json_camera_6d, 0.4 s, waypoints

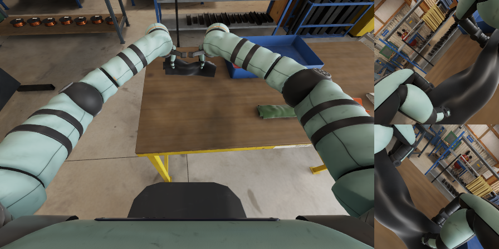R 64 -279 654, -5 43 90, -8 -90 42, 4, tips 14 19 104, 17 35 103, 6 36 105. L -61 -277 653, 5 43 90, -8 90 -43, 2, tips 13 -23 104, 18 -37 104, 3 -37 105. Base. Head 0 55. Camera 559, 0 -52 -86
{"right": {"position": [0.064, -0.279, 0.654], "rotation": [-0.995, 0.053, -0.079, -0.082, -0.903, 0.422], "gripper": 0.004, "thumb": [0.014, 0.019, 0.104], "index": [0.017, 0.035, 0.103], "middle": [0.006, 0.036, 0.105]}, "left": {"position": [-0.061, -0.277, 0.653], "rotation": [0.995, 0.056, -0.077, -0.084, 0.900, -0.428], "gripper": 0.002, "thumb": [0.013, -0.023, 0.104], "index": [0.018, -0.037, 0.104], "middle": [0.003, -0.037, 0.105]}, "base": [0.000, 0.000, 0.000], "head": [0.000, 0.959]}

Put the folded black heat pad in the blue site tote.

{"right": {"position": [0.064, -0.280, 0.654], "rotation": [-0.995, 0.053, -0.081, -0.082, -0.903, 0.422], "gripper": 0.000, "thumb": [0.014, 0.034, 0.101], "index": [0.016, 0.028, 0.099], "middle": [0.004, 0.032, 0.102]}, "left": {"position": [-0.061, -0.277, 0.654], "rotation": [0.996, 0.057, -0.076, -0.084, 0.899, -0.429], "gripper": 0.000, "thumb": [0.015, -0.039, 0.099], "index": [0.016, -0.027, 0.099], "middle": [0.004, -0.033, 0.102]}, "base": [0.031, -0.096, 0.017], "head": [0.000, 0.959]}
